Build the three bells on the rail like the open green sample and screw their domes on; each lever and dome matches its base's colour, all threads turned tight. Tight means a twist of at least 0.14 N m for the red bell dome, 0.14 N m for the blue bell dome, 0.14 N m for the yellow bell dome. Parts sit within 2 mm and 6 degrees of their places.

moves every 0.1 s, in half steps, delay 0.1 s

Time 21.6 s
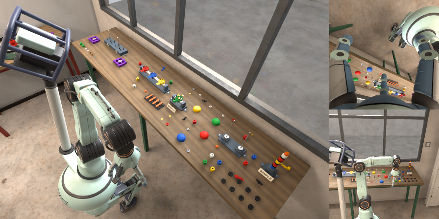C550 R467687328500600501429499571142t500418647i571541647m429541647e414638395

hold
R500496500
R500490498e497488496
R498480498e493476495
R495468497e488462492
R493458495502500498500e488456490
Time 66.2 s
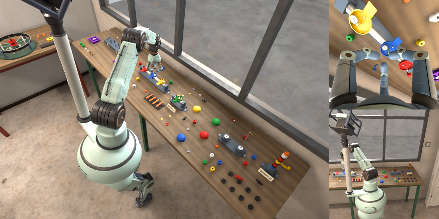C550 R485729536500600500417500555023t500480632i517510632m483510632e464624463

hold
hold
hold
R513500495t500498500i502501500m498501500
R530498486
R556496475
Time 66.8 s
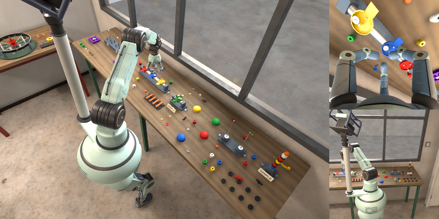C550 R488729535500600500417500555026t500479633i518510632m482510632e466624462

R577494465500502500500
R595496455
R607498451500502500500
R613504450
R613512450500502498500
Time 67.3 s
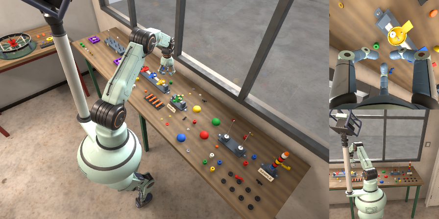C550 R510728525500600500418499557028t500478633i519511632m481511633e475622457

R609520451
R607524451500502500500
R607528451500502500500
R607530451500502498500
R609532451500502498500
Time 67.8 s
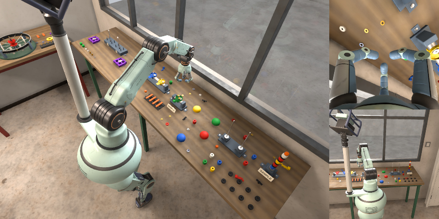C550 R540734511499600500419499558028t500478633i519511632m481511633e491629452

R607534451
R594532458500502498500
R582528462
R560520472
R537512483
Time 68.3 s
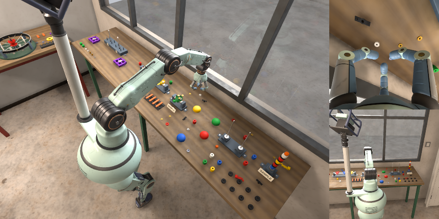C550 R565742500500600500419500559028t500478633i519511632m481511633e505644447

R519504492
hold
hold
hold
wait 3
R500512500
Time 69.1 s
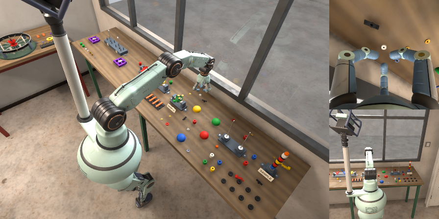C550 R568743498500600500419500559028t500478633i519511632m481511633e507647446

R500526502
R500544502
R500556502
R500550502
R500540502
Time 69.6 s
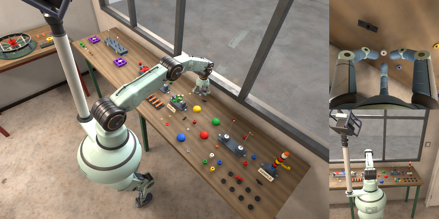C550 R568753498500600500419500559028t500478633i519511632m481511633e508654447

R500528500
R500518500
R500508500
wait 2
R500500500
R500494500
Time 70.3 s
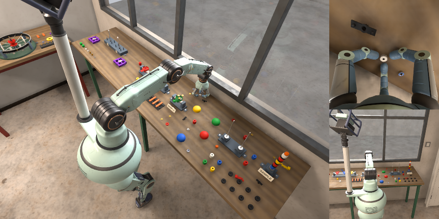C550 R569758499500600500419500559027t500478632i519511632m481511632e508658447

Ri500501501
R500496500
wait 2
Rt500505500i496497500m504498500
hold
Rt500505500i496497500m504498500
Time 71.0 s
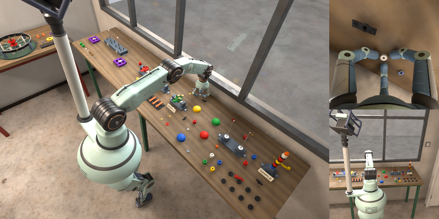C550 R569757499500600500419500559024t500480633i518511633m483510632e508658447

Rt500504500i495497500m504498500
Rt500503500i495497500m504497500
Rt500504500i495497500m504497500
Rt500504500i495497499m504497500
Rt500500499i498499498m501500499
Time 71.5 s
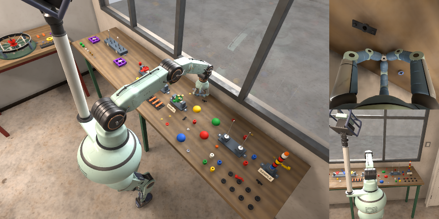C550 R569757499500600500419500559012t500486633i512507633m488507633e508658447

Rt500501498i496498497m504498497
Rt500502497i496497496m505497496
R500498500t500503498i496498498
R500492500
R500482500
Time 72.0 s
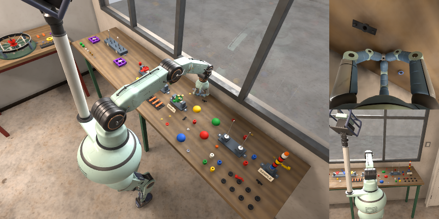C550 R569757499500600500419500559011t500485632i511506632m488507632e508657447

R500472500
R500468500
R500472500
R500480500
hold
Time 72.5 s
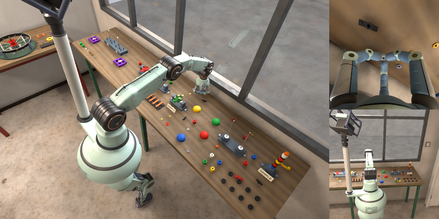C550 R569750499500600500419500559011t500486632i510506632m488507632e508652446

hold
hold
R491490506
R478480512
R456472525
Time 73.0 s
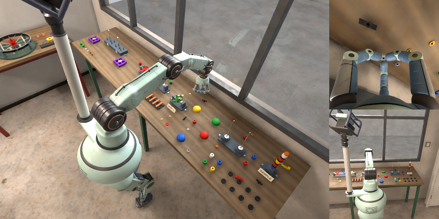C550 R566747500500600500419500559011t500486632i510506632m488507632e506649447

R434472537
R414468549
R403468555i497498498m504496497
R397466558500498502500
R397468558
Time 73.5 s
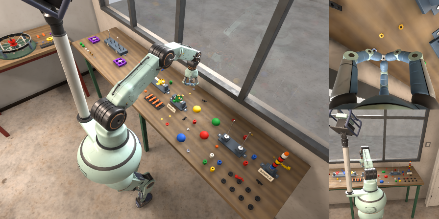C550 R543739513501600500419500559011t500485632i510506632m488507632e494636453

R397468558
R397470558
R399470556498498502500
R397470556
R397476558
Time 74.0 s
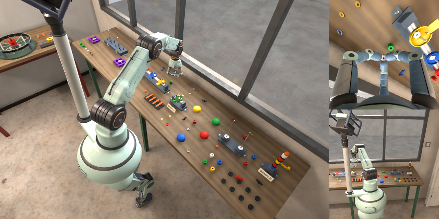C550 R518731527500600500418500558011t500485632i510506632m488507632e482630458

R395482559
R395490559500498500500
R395496559
R396502561502498502500
R397508558
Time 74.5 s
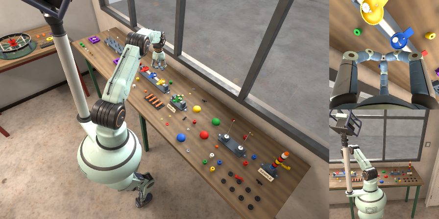C550 R487728545500600500418500557011t500485632i510506632m488507632e465633467

R406510553
R419512544
R443514531
R467514519
R487508509
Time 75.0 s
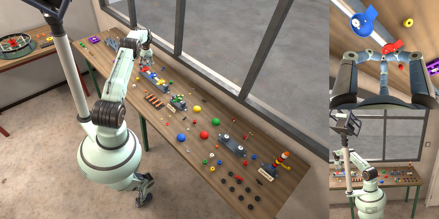C550 R469731555500600500418500557011t500485632i510506632m488507632e456641473

R498504502
hold
hold
hold
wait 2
R500514500
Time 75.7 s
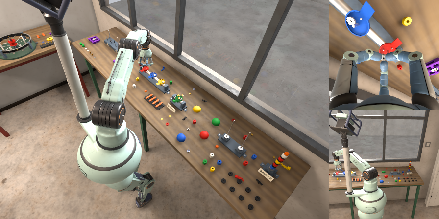C550 R468732555500600500418500557011t500485632i510506632m488507632e455643473

R500526500
R500528502t500504498i498498499m504495497
R500522502
R500520500
R500518500
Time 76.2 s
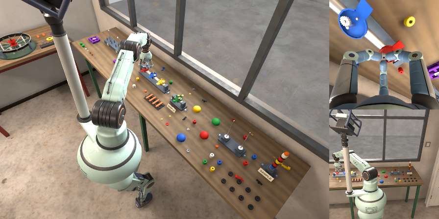C550 R468738556500600500418500557011t500486632i511506633m488505632e455646474

R500518500
R500516500
R500510498t500502499i498498498m504499498
R500504498i497498498
Ri497498497m505499497
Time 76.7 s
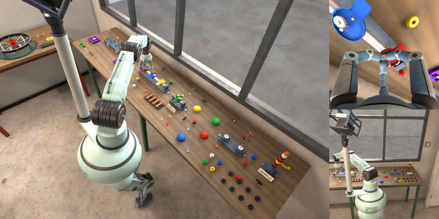C550 R468741556500600500418500557011t500486632i511505633m488505633e455648475

Rt500503498i496498497
Rt500502498i497498498m504498497
Rt500501500i499499500m501499499
Rt500499500i501501500m499500500
Rt500497500i503502500m497501500
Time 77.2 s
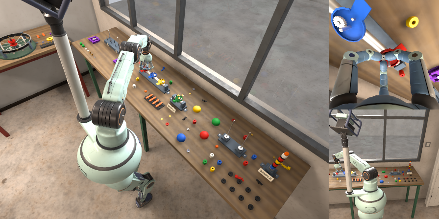C550 R468741555500600500418500557011t500486632i511505633m488506633e455648475

Rt500494500i505503500m495503500
Ri506504500m495504500
Rm497503500
hold
R500498500i501501500m500501500
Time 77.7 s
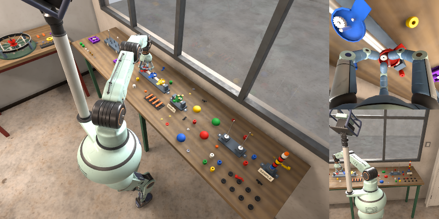C550 R468741555500600500418500557023t500480632i517509633m483509633e455648475

R500488500
R500474500
R500454500
R500440500
R500442500
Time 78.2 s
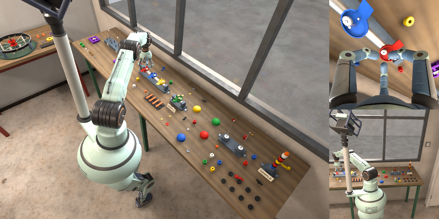C550 R468734556500600500418500557024t500480632i517510633m483510633e455645474

R500456500
R500476500
hold
hold
hold
Rt500498502i502501502m498501502
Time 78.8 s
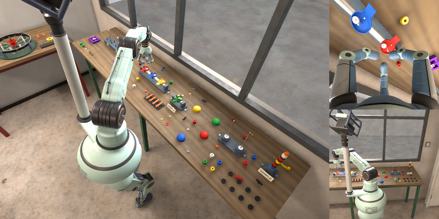C550 R468726556500600500418500557024t500480632i518510633m483510633e455640472

Rt500486510i513508511m487508511
Rt500463517i533519517m467519517
Rt500452513i546527512m453527512
Rt500452504i542524503m458524503
hold
hold
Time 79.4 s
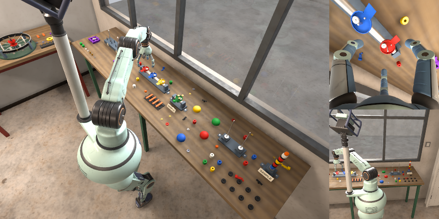C550 R468726556500600500418500557121t500432649i560534650m440535649e455640472

hold
hold
B500499500
B500496500
B500491500
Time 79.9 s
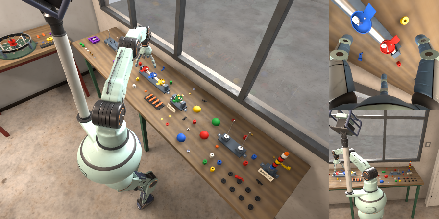C550 R468726556500600500418500557142t500418647i571541647m429541646e455640472

B500487500
B500482500
B500478500
R500500498 B500474500
B500471500
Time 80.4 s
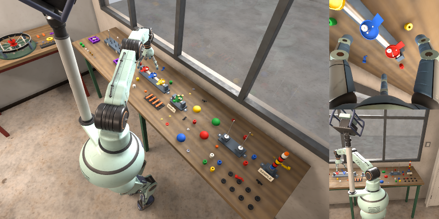C550 R474726549500600500418500557142t500418647i571541647m429541646e462640464

B500468500
B500466500
B500464500
B501463500
B501463500
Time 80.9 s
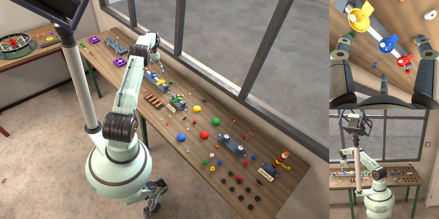C550 R485726536500600500418500557142t500418647i571541647m429541646e471640453

B500463500
B500463500
B500464500
B500466500
B500468500
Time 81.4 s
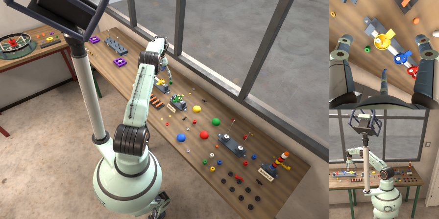C550 R498726521500600500418500557142t500418647i571541647m429541646e485640438

B500471500
B500474500
B500477500
B500481500
B500486500
